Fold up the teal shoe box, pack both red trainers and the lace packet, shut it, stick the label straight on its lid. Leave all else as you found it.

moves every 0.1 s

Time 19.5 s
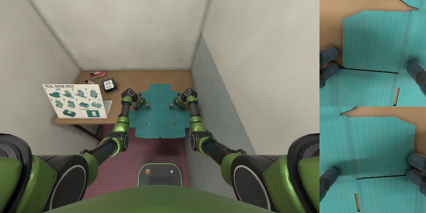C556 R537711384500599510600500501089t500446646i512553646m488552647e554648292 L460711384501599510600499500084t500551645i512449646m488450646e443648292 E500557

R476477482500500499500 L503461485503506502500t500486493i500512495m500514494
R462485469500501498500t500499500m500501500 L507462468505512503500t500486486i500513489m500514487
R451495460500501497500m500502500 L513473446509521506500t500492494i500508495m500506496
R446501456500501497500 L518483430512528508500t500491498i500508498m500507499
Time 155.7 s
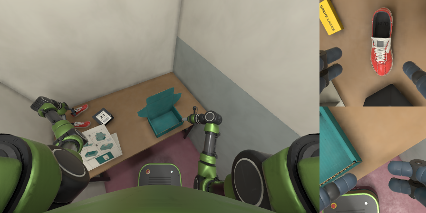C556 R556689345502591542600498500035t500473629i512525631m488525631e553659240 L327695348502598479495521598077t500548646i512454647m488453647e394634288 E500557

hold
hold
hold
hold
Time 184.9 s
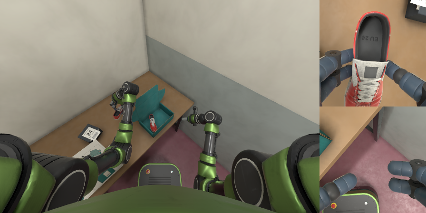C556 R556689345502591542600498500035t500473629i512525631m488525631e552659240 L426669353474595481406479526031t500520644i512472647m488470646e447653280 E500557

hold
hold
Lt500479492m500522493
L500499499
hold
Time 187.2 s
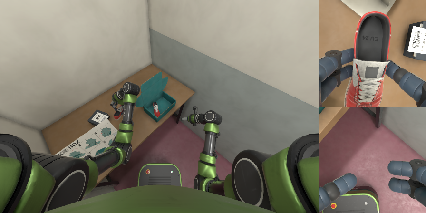C557 R556690345502591542600498500035t500473629i512525631m488525631e552659239 L426670352473594480406479527031t500520644i512473647m488470646e447653278 E500557

hold
hold
hold
hold
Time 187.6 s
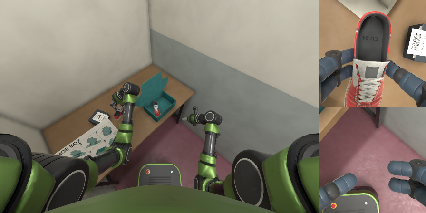C556 R556689346502591542600498500035t500473629i512525631m488525631e552659241 L427669353473594480406479527031t500520644i512473647m488470646e448653280 E500557

L516504491500516500500
L533508481500532500500
L552512479500545500500
L564513485501550500500
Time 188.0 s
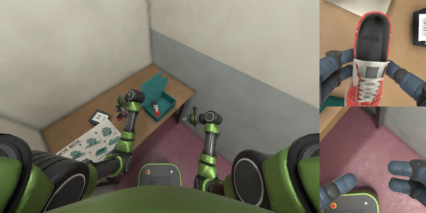C557 R556689345502591542600498500035t500473629i512525631m488525631e552659240 L434672349469594487415479549031t500520644i512473647m488471646e449656269 E500557

L570514502501547500500
L572515517500542499500t500479492i500527489m500521493
L571515532500536499500
L568515542500531499500
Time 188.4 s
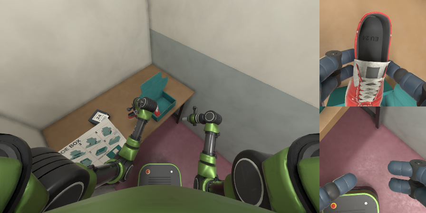C556 R556689346502591542600498500035t500473629i512525631m488525631e552659241 L458677354466594504450479584031t500521644i512473646m488471646e450658263 E500557

L565514548500526499500
R500499498 L562513552500524499500
L560512555500522499500
L557512558500522499500
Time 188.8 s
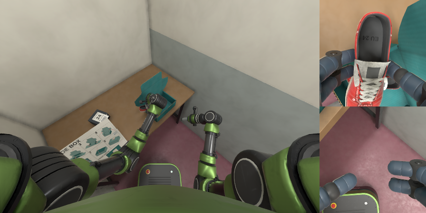C556 R556689345502591542600498500035t500473629i512525631m488525631e552659240 L477681370468594511474480594031t500521644i512473646m488471646e457655273 E500557

L554512560501523498500
L552513561501525498500
L550513560501527498500
L547513558501528499500
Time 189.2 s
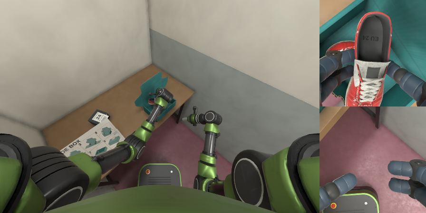C556 R556689345502591542600498500035t500473629i512525631m488525631e552659240 L493686389473594519499480598031t500521644i512473646m488471646e465649285 E500557

L543512555501530499500
L537511549501529499500
L526508535501522499500
hold
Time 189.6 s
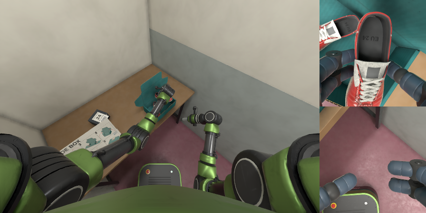C556 R556690345502591542600498500035t500473629i512525631m488525631e552659240 L505690403479594526526480594031t500521644i512473646m488471646e470642295 E500557

hold
L500498503
hold
hold
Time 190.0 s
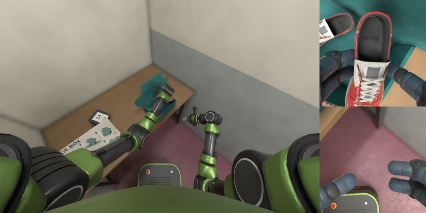C556 R556689345502591542600498500035t500473629i512525631m488525631e552659240 L506690404481594527529479594031t500521644i512473646m488471646e470641297 E500557

L498510499500500499500
L497521498
L497532497
L498537498
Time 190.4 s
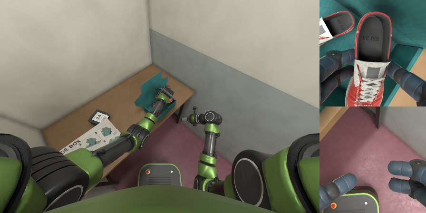C556 R556689345502591542600498500035t500473629i512525631m488525631e552659240 L505696404481595527529479594031t500521644i512473646m488471646e470641297 E500557

L499539498
L499540499
L499539498
L499536498
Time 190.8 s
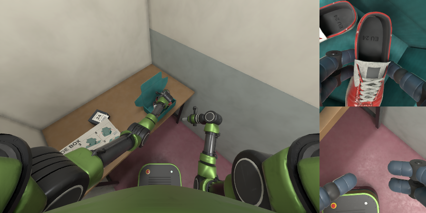C556 R556689345502591542600498500035t500473629i512525631m488525631e552659240 L505709404481595526529480594031t500521644i512473646m488471646e470640298 E500557

L500530499
L500523499
L500515499
hold
